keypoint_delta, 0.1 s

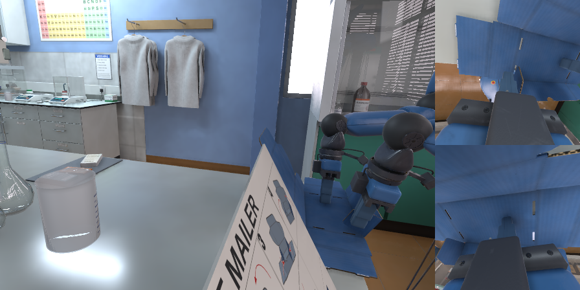R 339 352 703, -6 98 -20, 27 21 94, 0. L 330 307 510, -10 97 23, 29 -19 94, 0. Base. Camera 1167, 1 26 96, 100 -3 0

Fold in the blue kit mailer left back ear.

R501512500501500495503501504 L484508487474493509474493508 B500500500
